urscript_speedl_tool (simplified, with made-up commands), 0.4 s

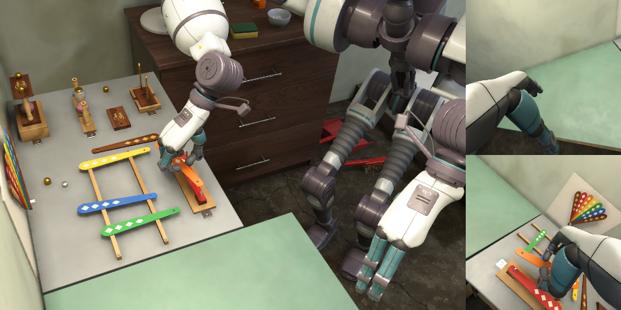R -85 828 831, -1 100 2, -81 0 -59, 5, tips 24 39 133, 27 74 136, 9 54 83. L 291 670 473, 0 100 0, 60 0 80, 119, tips 22 14 152, 30 -130 154, 6 -130 154. Base. Camera 920, 3 68 73, 100 -5 0

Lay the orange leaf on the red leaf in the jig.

right: speedl(in_tool([-0.024, -0.040, 0.086, 0.02, 0.01, 0.40]), a=5)
right: rq_move(255)
right: set_thumb([0.000, 0.000, 0.000])
right: set_index([0.000, 0.000, 0.000])
right: set_middle([0.000, 0.000, 0.000])
left: speedl(in_tool([0.000, 0.000, 0.000, 0.00, 0.00, 0.00]), a=5)
left: rq_move(0)
left: set_thumb([0.000, 0.000, 0.000])
left: set_index([0.000, 0.000, 0.000])
left: set_middle([0.000, 0.000, 0.000])
set_base([0.000, 0.000, 0.000])
